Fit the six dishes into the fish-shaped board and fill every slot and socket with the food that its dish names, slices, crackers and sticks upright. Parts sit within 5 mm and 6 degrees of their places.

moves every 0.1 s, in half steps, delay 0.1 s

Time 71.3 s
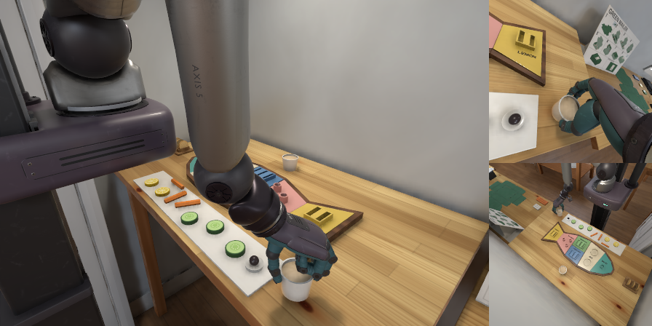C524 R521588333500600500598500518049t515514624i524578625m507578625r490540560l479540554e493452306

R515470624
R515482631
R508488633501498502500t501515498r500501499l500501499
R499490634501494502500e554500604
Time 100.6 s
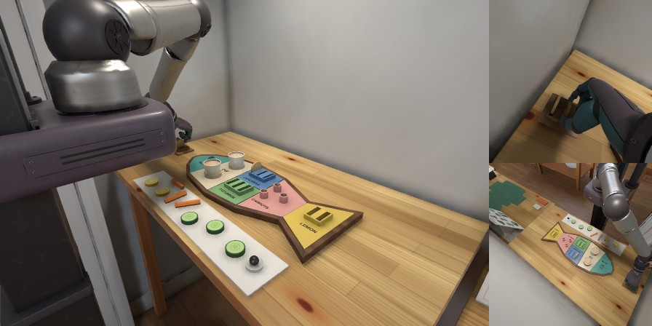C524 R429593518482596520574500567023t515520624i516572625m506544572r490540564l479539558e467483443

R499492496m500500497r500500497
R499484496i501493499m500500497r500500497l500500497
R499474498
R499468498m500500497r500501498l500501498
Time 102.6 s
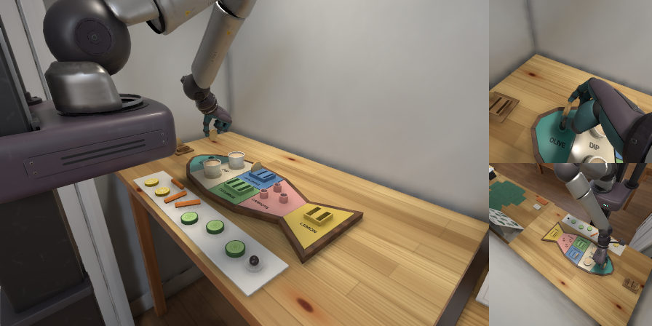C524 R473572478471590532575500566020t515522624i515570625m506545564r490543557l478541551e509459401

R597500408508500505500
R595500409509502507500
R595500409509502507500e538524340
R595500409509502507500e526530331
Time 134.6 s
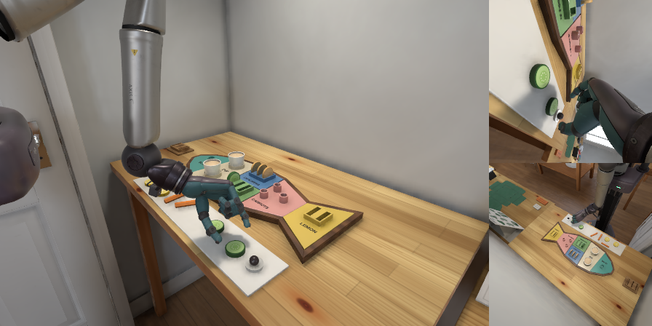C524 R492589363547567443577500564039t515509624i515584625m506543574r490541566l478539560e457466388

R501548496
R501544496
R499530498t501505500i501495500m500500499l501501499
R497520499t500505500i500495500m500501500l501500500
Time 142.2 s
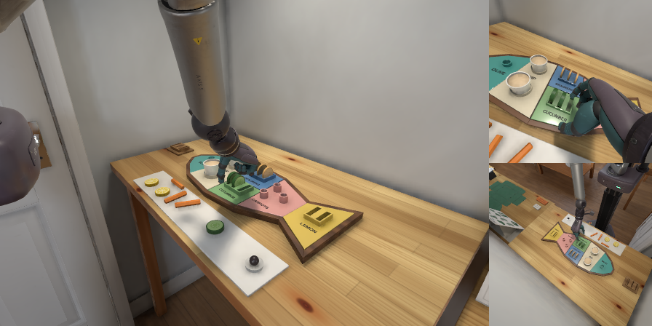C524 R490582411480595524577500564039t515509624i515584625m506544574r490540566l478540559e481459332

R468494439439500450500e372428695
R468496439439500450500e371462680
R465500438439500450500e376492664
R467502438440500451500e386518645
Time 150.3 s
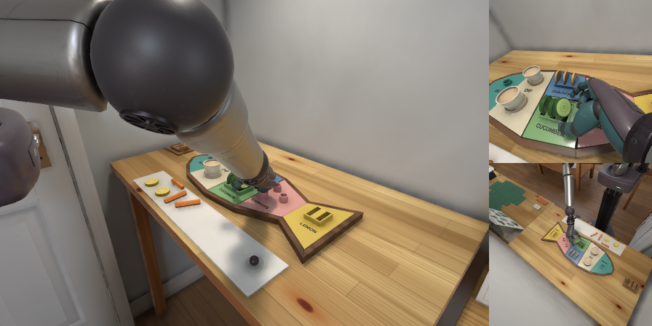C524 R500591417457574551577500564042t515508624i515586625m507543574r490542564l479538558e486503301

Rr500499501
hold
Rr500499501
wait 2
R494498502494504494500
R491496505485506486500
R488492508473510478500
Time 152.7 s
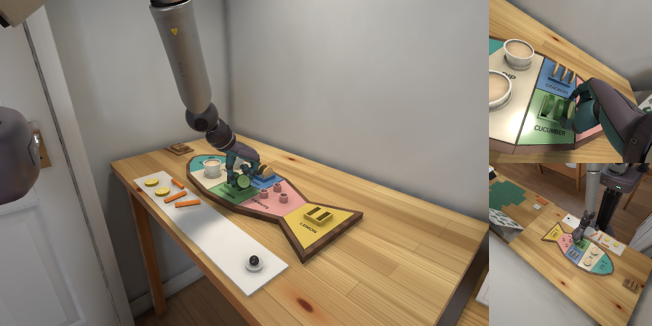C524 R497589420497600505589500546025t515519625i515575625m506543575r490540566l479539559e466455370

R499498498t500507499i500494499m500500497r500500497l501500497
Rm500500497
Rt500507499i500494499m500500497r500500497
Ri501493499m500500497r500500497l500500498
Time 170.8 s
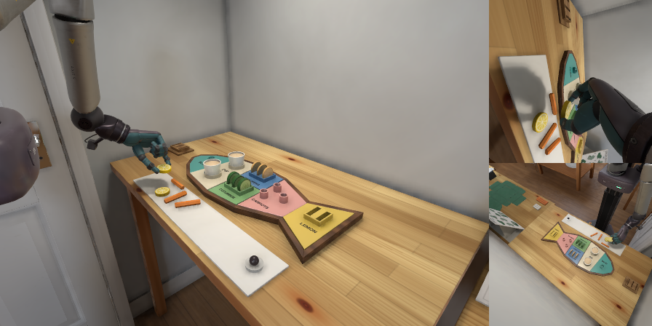C524 R438583433556579475542500591025t515518624i515571625m506544567r490541560l479540554e416457403

R625488440516516533500e619456430
R627488439518516532500
R625488440518514532500
R625488440520514533500
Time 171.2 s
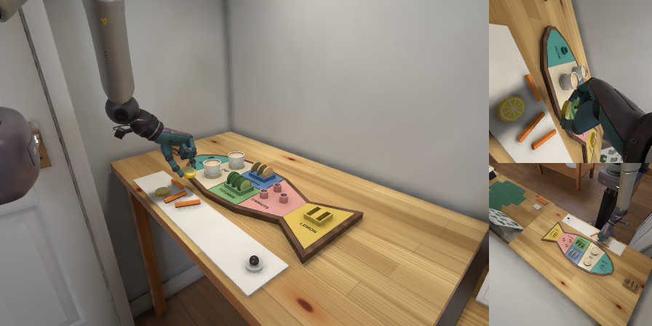C524 R460582424537591479550500586025t515518624i515571625m506544567r490542560l479540554e436449392

R625490440520514533500
R628490441522516530500
R628490441522516530500
R627490439523516530500
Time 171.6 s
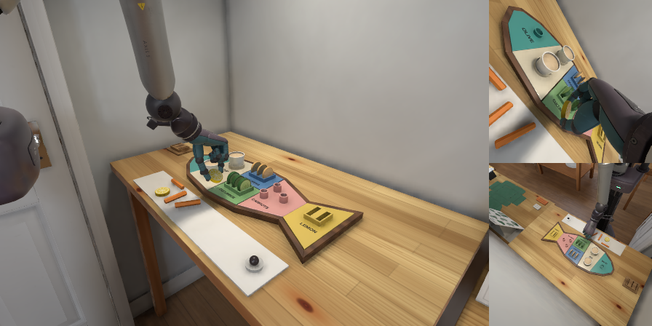C524 R481581415517598488558500582025t515518624i515571625m506544567r490542560l479540554e456445373

R627490439523514530500
R626492438525514527500
R626492438525516527500
R628492437527516527500
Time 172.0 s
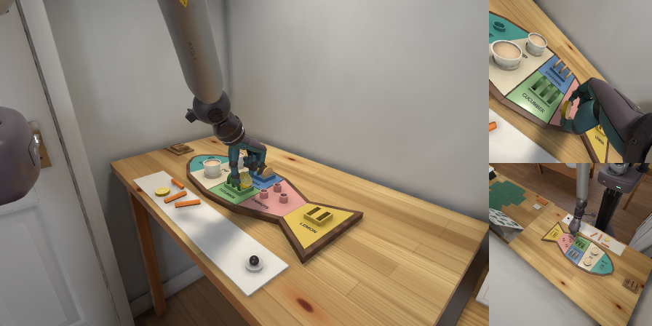C524 R502580405499600501565500576025t515518624i515571625m506544567r490542560l479540554e473448347

R629490439527516527500
R626492438528516526500
R623492439528516526500
R617496441528514524500e517590407
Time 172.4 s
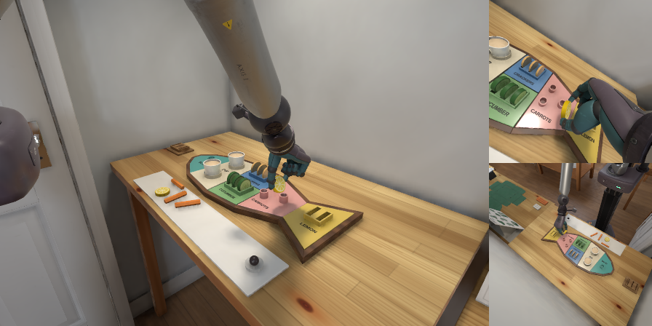C524 R524578396483597517572500570025t515518624i515571625m506544567r490542560l479540554e482461319

R599502452522512520500e513578440
R576510464518510515500e511568464
R548522479512506509500
R527530486508504505500
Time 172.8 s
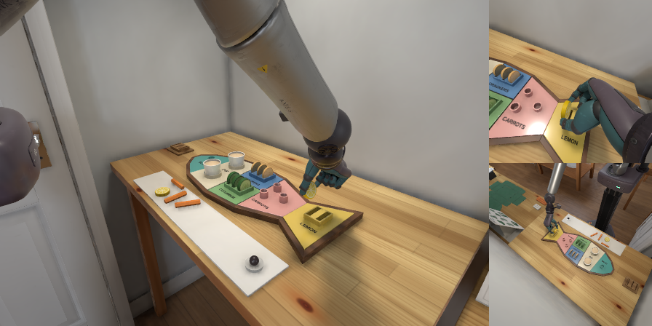C524 R540579388474591531576500564025t515518624i515571625m506544567r490542560l479540554e485475306

R511524494
hold
hold
hold
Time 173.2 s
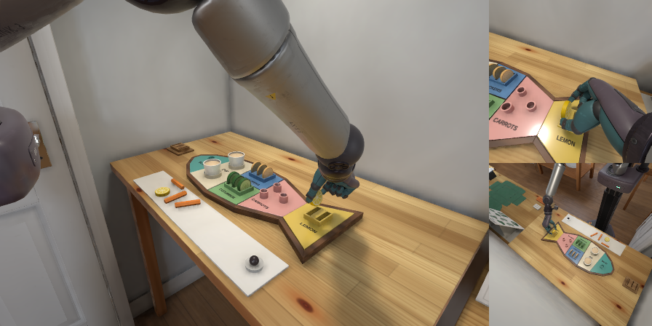C524 R543583387472590534577500564025t515518624i515571625m506544567r490542560l479540554e486482304

hold
Rt499505499m500500501l500500501
R496498501
R494498502
hold
R496498501
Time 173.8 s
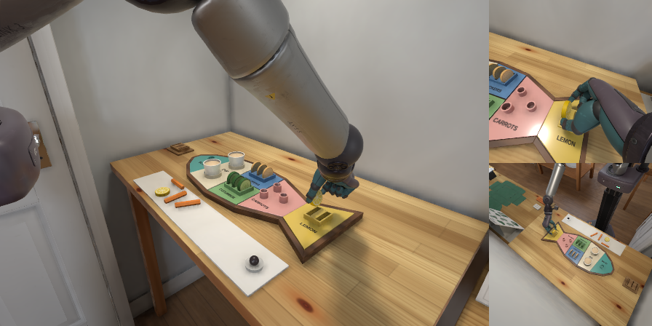C524 R543583387472590534577500564024t514518624i515571625m506544568r490542560l478540555e486482304

hold
hold
R496510501
R494520500502502499500
R494524500
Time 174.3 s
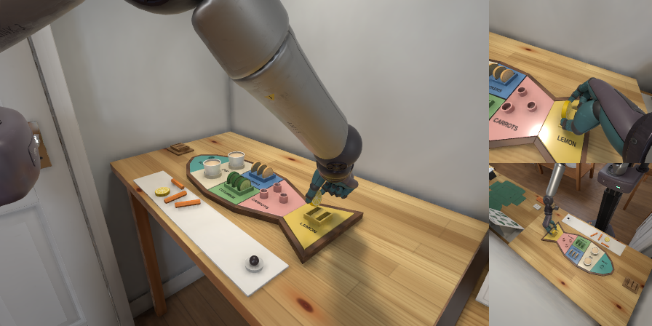C524 R543584387472590534577500564024t514518624i515571625m506544568r490542560l478540555e486482304

R496520499
R495512504
R493506505
R495502504503500501500
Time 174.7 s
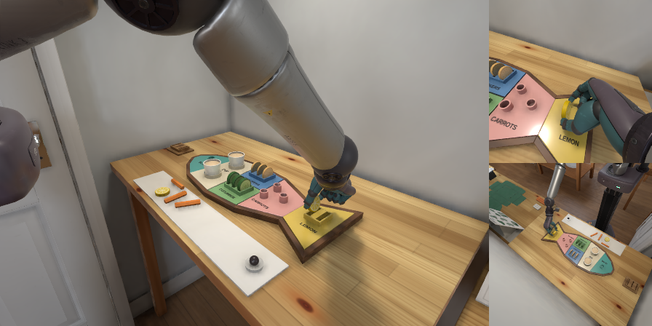C524 R542587388473590535578499563024t514518624i515571625m506544568r490542560l478540555e487486304

R498504501503500503500
R502506495510500509500
R504508492515500514500
R505510490521500518500
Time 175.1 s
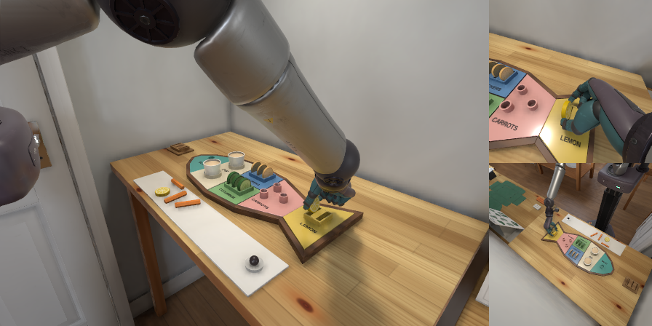C524 R542588388470588537578500563024t514518624i515571625m506544568r490542560l478540555e487488303

R505510490524500519500
R505512492524500519500
R504512492521500516500
R502508493515500512500
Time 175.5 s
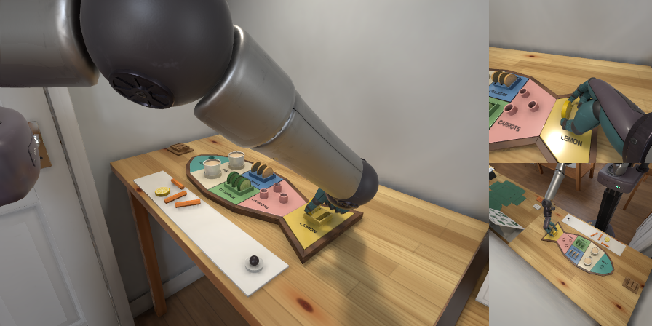C524 R543590387460578549578500563024t514518624i515571625m506544568r490542560l478540555e486498300

hold
hold
Rt501504500
hold
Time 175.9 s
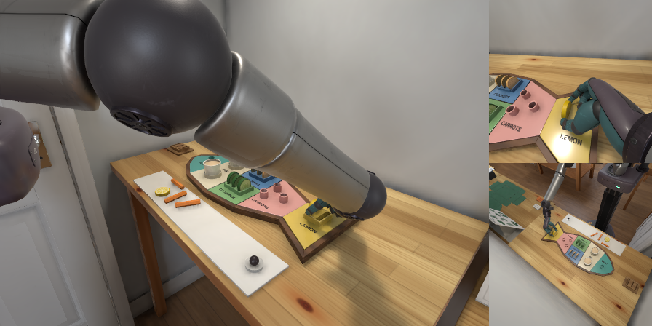C524 R543591386457574552578500563024t514518624i515571625m506544568r490542560l478540555e486503300

Rt501503500i501496500
R498498501t500501500i500499500
R498496501t500499500i500501500
R498494501t500497500i500503500
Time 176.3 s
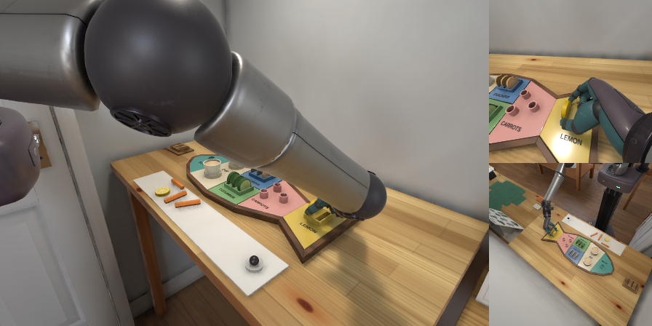C524 R543591386457574552578500563025t514517624i515572625m506544568r490542560l478540555e486503300

R498492501t500495500i500505500
R498488501t500489500i500513500m500500503r500500502l500500502
R494480502499500498500t501497500i500507500m500500504
R483462506496498495500t501497500i500506500m500500504
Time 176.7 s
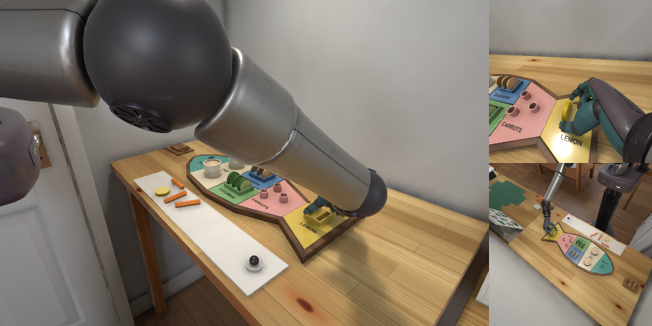C524 R543589386458574552578500563038t514510625i515581625m506544570r490542561l478540556e486502300

R466448512490496491500m500500503r500500502l500500502
R433450526479490482500
R399464538470486475500r500500502
R373480550463482467500m500500501
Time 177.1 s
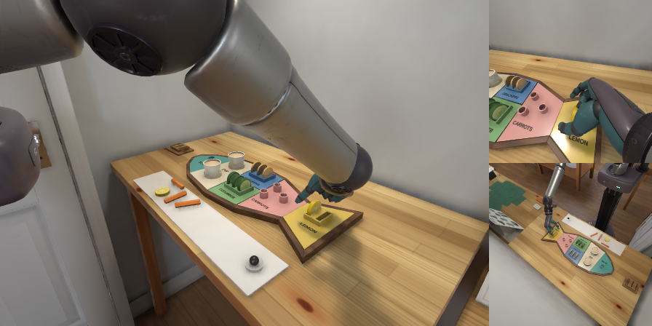C524 R537582389461580545575500566040t515509625i515584625m506544573r490542564l478540558e485492298

R364490553461482463500r500499501l501499501
R360494553462482460500r500499501
R359496551462482460500
R359496551464482460500r500499501
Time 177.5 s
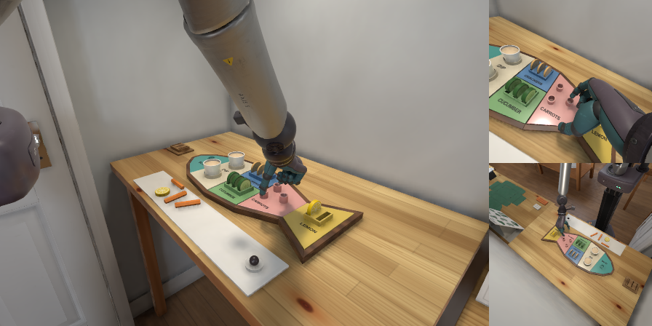C524 R514581397477595522568500573040t515509625i515584625m506544574r490541565l479539559e484471307

R361498552464482458500
R361498550465482457500e433412709
R363498549467482456500
R362498547469482454500
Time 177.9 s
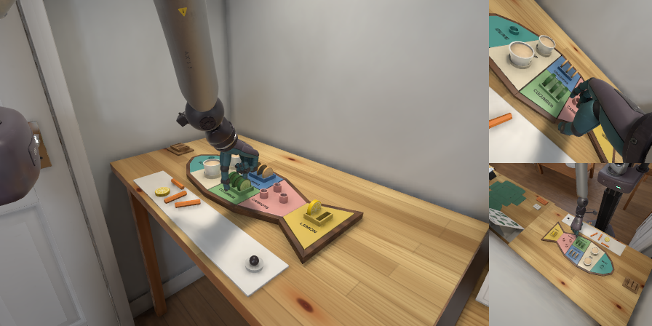C524 R491581405501600500560500580040t515509625i515584625m506544574r490540566l479539559e477452338

R362498547469480454500
R362500547470480453500e368498681
R360502548470482453500e363516662
R359504546472482451500e359534646
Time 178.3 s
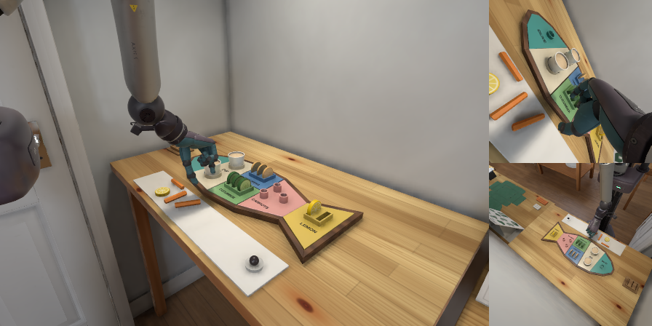C524 R468581413529594484550499587040t515509625i515584625m506544574r490540566l479539559e458446372

R361504546474482450500e356546631
R367504544477482453500e361554610
R378508538480484456500
R401518527485488465500
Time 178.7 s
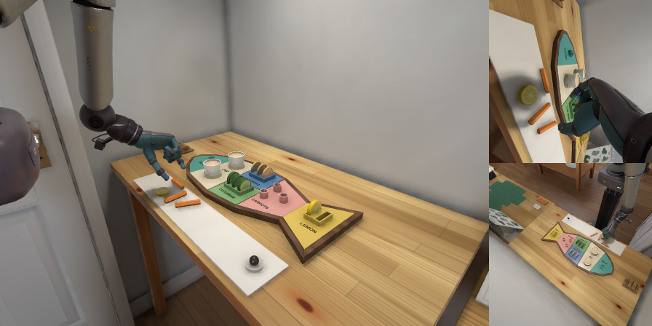C524 R446581421557579475540500592040t515509625i515584625m506544574r490540566l479539559e433453395

R426528518489490474500
R457538511494494483500
R479542506
R492532501
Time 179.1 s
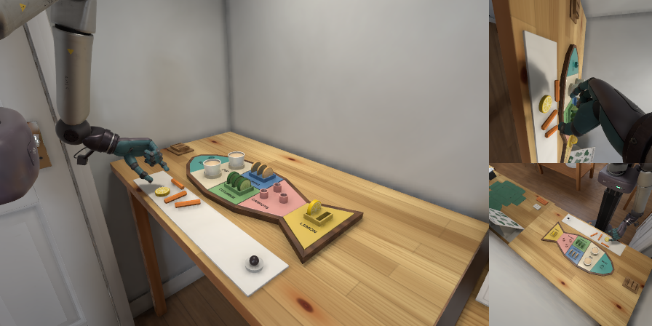C524 R434586425569567474535500594040t515509625i515584625m506544574r490540566l479539559e418463406

hold
hold
R499500498
hold
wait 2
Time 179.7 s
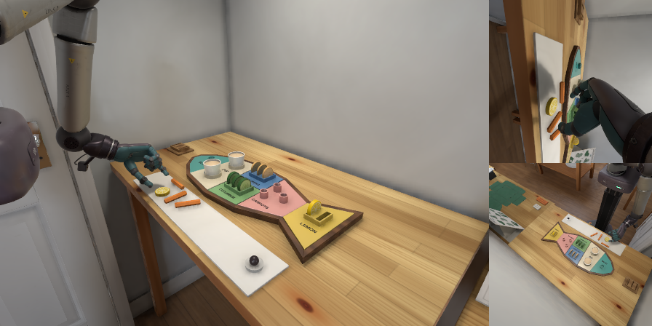C524 R434589425570567474535500594040t515509625i515584625m506544574r490540566l479539559e416468408

R501498496
R502498495
hold
hold
hold
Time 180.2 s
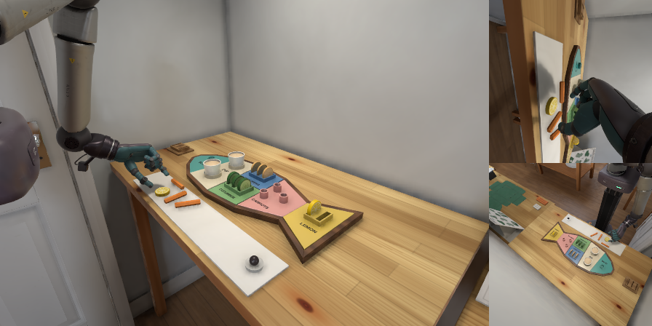C524 R434589425570567474535500594040t515509625i515584625m506544574r490540566l479539559e416468408

R501520497
R501538497
R501550496
R501544496t500504500i500497500
R499530498500500500500i500496500m500500499r500500499
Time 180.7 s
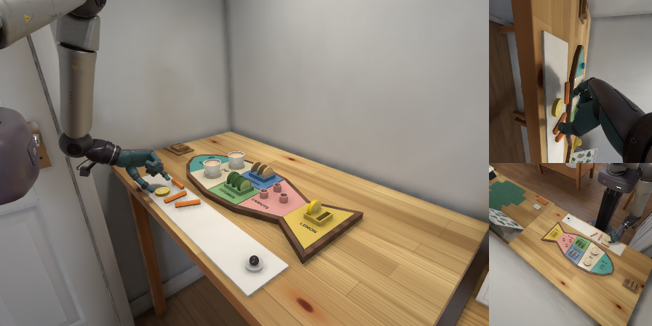C524 R434594425570567474535500594040t515509625i515584625m506544574r490540566l479539559e416473410

R499518498i500496500m499500500r500501500
R499508498t500511500i500489500
R501504496m500500501r500500501
Rt500509500i500494500
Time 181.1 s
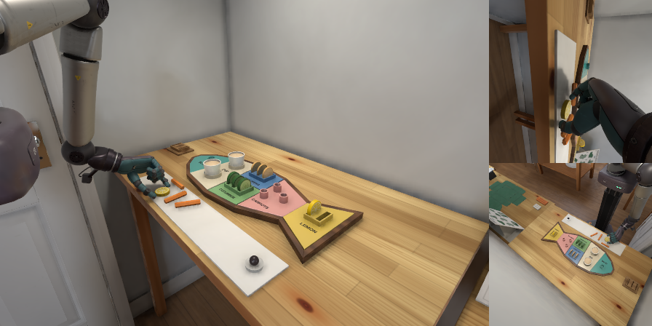C524 R434599425570567474535500594031t515514625i515578626m506544574r490541566l479539559e415477411

Rt500499500
R499500498t501503499i501493499m500500499r500500498l500500499
Rt501505499i501491499m500500497r500500497l500500497
Rt501508499i501491499l501500497
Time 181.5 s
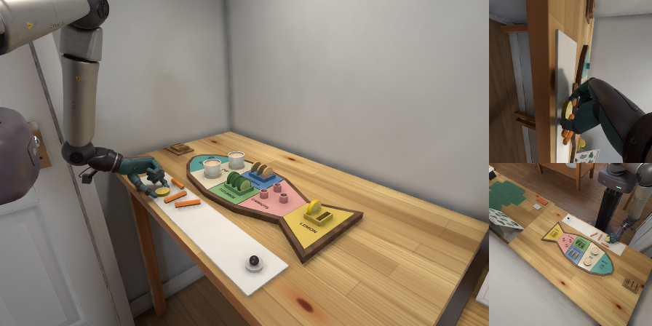C524 R434599425570567474535500594025t514518625i515573626m506543574r490540565l479539559e415477411

Rm500500497r500500497
R501494496t501509499i501491499m500500497r500500497l501501498
R501484497m500500497r500500497l500500498
R501462497m500500497r500500497l500500498
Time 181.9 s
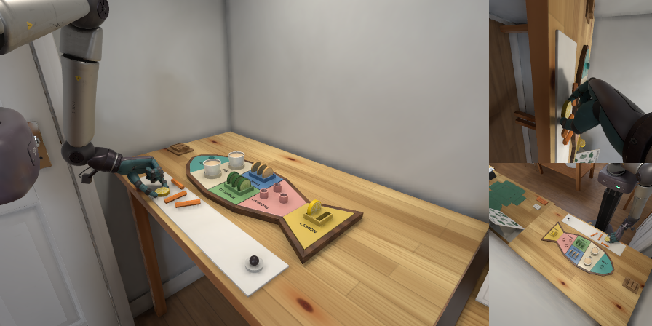C524 R434599425570567474535500594023t514519625i515572626m506543570r490540562l479540555e415477411

R501438497t501506499i500495499m500500497r500501498l500501498
R507410495501500502500t501505499m500501498l500501499
R519392489502502506500
R553398477505508515500i501495499m500500501l500500501e561384433
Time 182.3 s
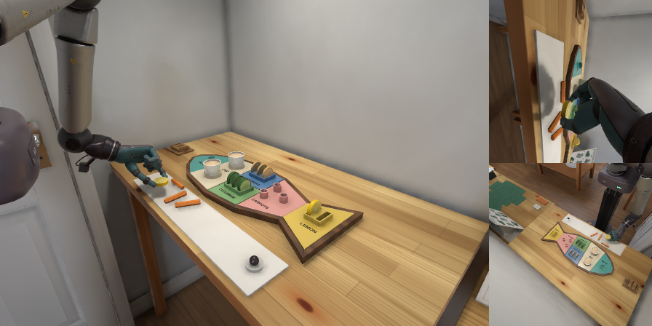C524 R435588425569567474535500594024t515519624i514572626m506544566r491541559l479541553e416468408

R587422464511512526500r499501501
R614454457514514533500
R625476451517516536500
R628490448517516536500
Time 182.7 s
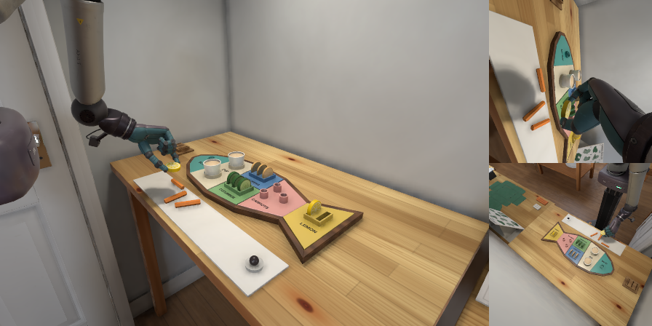C524 R449575419556579475541500591024t515519624i515572626m506544567r490541560l478541554e429450395

R628494448519516536500e609462395
R630496447519516536500e607472385
R629496445522518537500e604480375
R631496444522518537500e598488369
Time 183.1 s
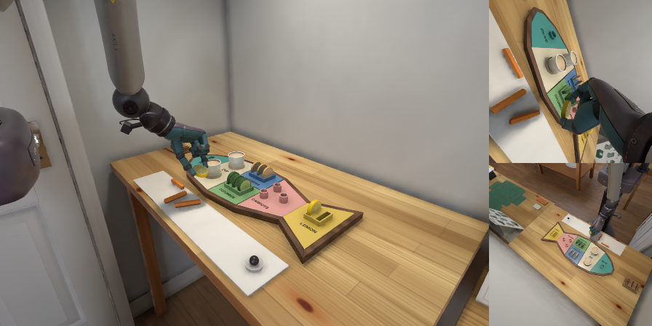C524 R471575411535591479550500587024t515519624i515572626m506544567r490542560l478541554e448442378

R629496445523516534500e595500362
R631496444525516534500e590514353
R631496444525516534500e584528344
R631496444525516534500e576542339
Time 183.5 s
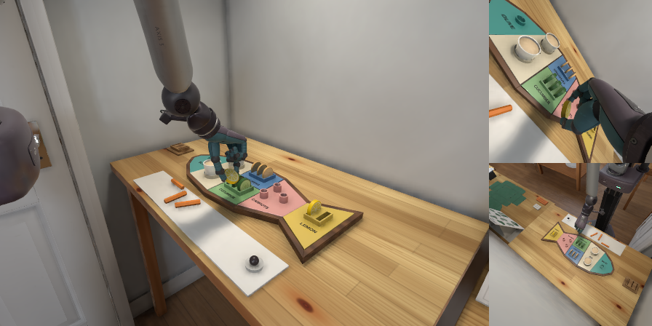C524 R493575403513599490558500581024t515519624i515572626m506544567r490542560l478541554e465441354

R631498444526516531500
R630498443528518530500t500507499i501494499
R628498443530518530500i501493499m500500499r500500499
R628498443530518530500l500500499
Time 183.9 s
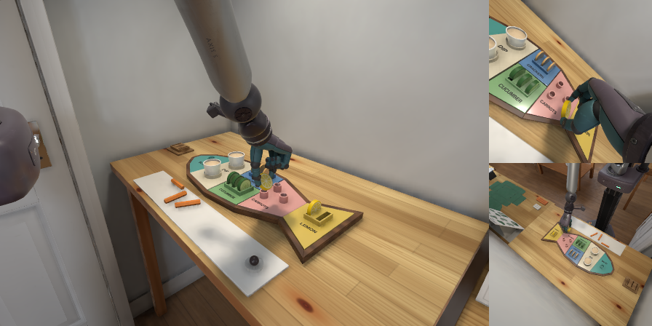C524 R512575395496600503565501576024t515519624i515572626m506544567r490542560l478541554e477450327

R626500444530516530500t500506499i500495499
R620504449528516526500m500500501l501500500
R608508453528514524500r500500501
R583516464521512518500t501505500
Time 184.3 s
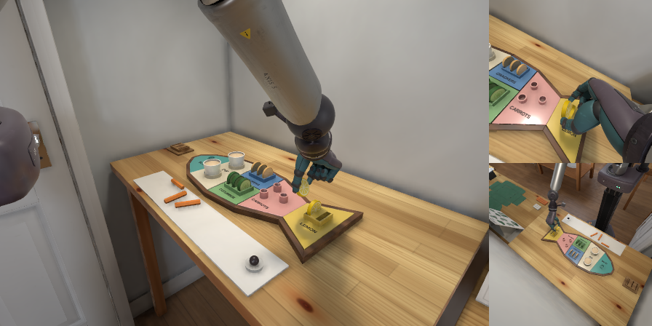C524 R536575385478595523573500568023t515519624i515572626m506544567r490541559l479541554e482466308

R558524473515508512500
R531534487508504505500
R515538495505504502500
R504528499
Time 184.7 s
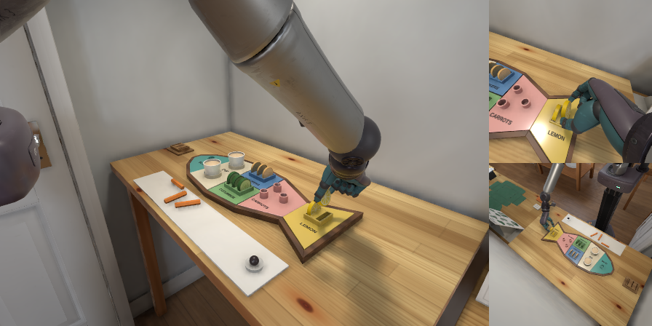C524 R546579381472591532576500565024t515519625i515572626m506544568r490541560l479541554e485479304

hold
hold
hold
hold
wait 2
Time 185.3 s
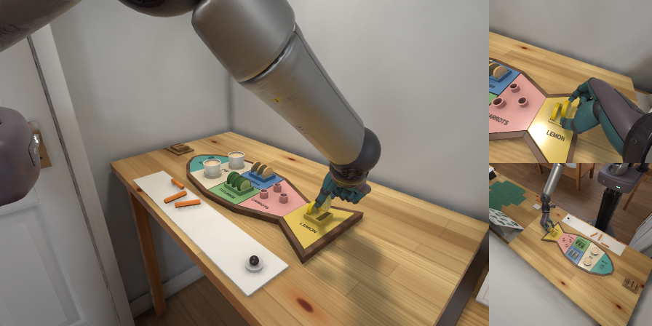C524 R547583381472590533577500564024t515519625i515572626m506544568r490541560l479541554e486483303

R496498501
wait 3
R496508501501498502500
R497518503
R497524503501498502500
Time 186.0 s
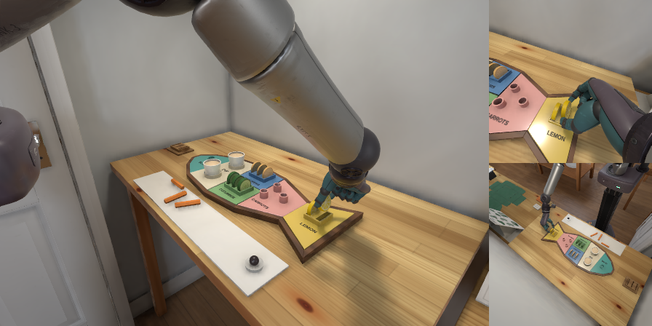C524 R547583382472590533577500564024t515519625i515572626m506544568r490541560l479541554e486483304

R495520504
R495510504
R493504505
R494502502503500501500
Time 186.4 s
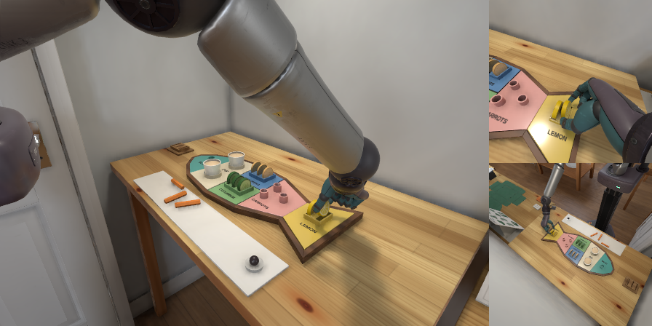C524 R546587382471590533576501565024t515519625i515572626m506544568r490541560l479541554e487486304

R496504499505500502500t499505499l500500501
R501506496512500509500
R504508492517500513500
R505510492521500518500
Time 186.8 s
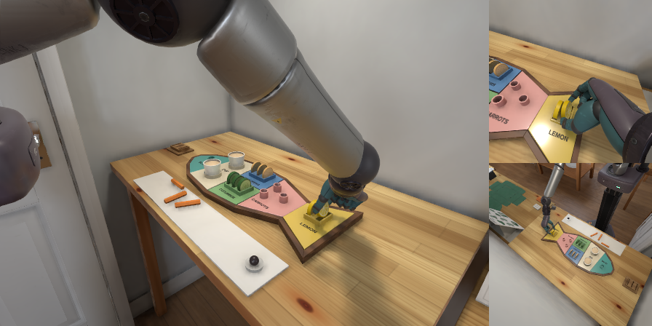C524 R546588382469588536576500565024t514519625i515572626m506544568r490541561l479541555e487488303

R505512490524500519500
R505514490522500520500
R504512492521500516500
R502508495514500510500
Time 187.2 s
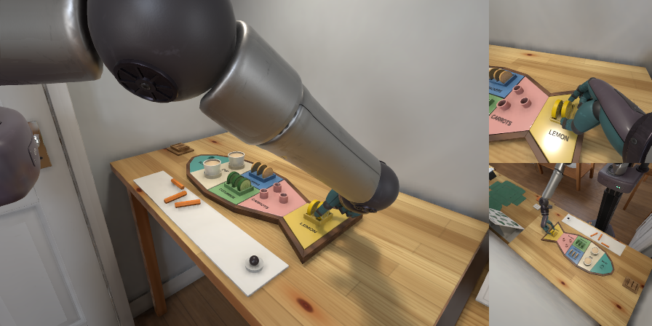C524 R547589381460579547576500565024t514519624i515572625m506544568r490541561l478541555e487499302

hold
hold
Rt502506499
hold
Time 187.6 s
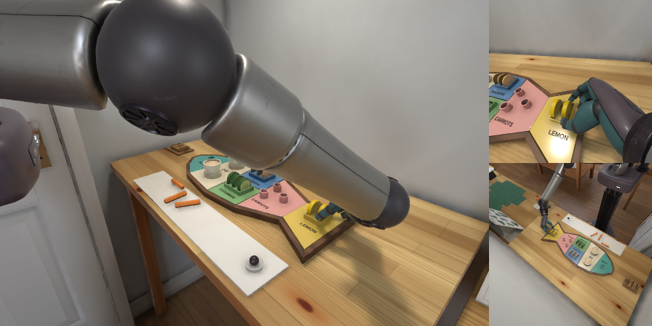C524 R548590381456574552576499565024t514519624i515572625m506544568r490541561l478541555e486504302

Rt501504500i501496500
Rt499501500i500499500
R496496501t499499500i500501500
R496494501t499497500i500503500
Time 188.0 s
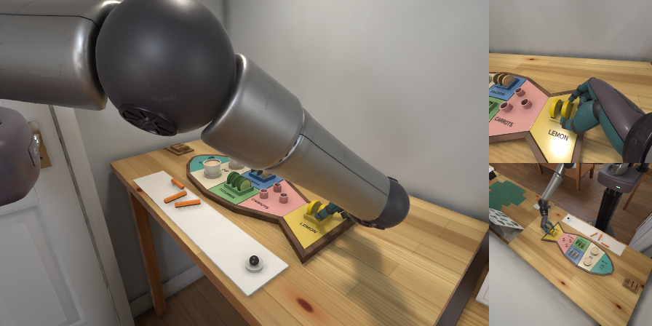C524 R548590381456574552576499565024t515518625i515572626m506544568r490541561l478541555e486504302

R498492501t500495500i500505500
R498488501t500487500i500514500m500500503r500500502l500500502
R496480501t501507500i500495500m500500507r500499505l500498505
R491458503497500499500t501507500i500493500m500500506r500499505
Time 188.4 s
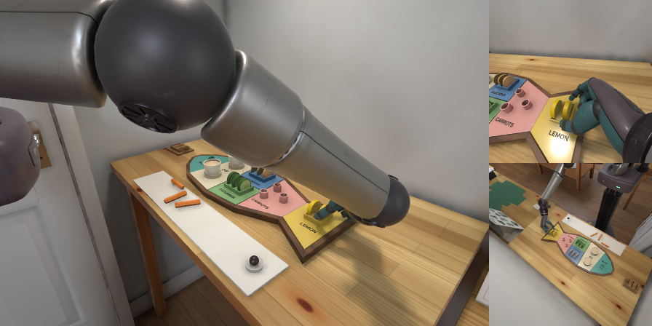C524 R548590381457574552576499565034t514513625i515579626m506544568r490541561l478541555e486503301

R478440510494500496500t501513499i500490499
R449436529483500487500i501495499l501500500
R413448548473500478500t501508499i501493499m500500497r500500497l501501498
R385466565464500470500t500498500i500499500m499500500r500499500l501500500
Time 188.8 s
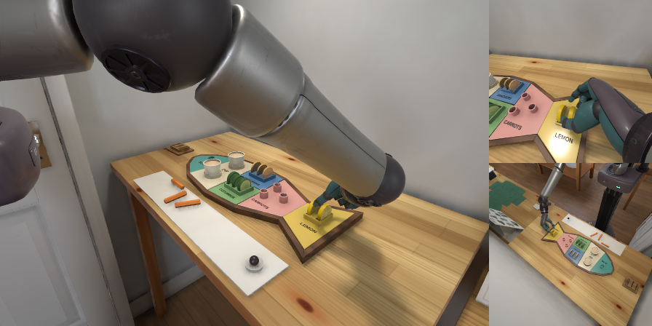C524 R545582382459577549576500565020t515522624i515571625m506544574r490540566l478539560e486493299

R374482569461498467500t500502500i500495499m500500499r500500499l500500499
R370492570460498466500t499499500i499502500m500500502r500500502l500500501
R370496570460498466500
R370496570460500466500
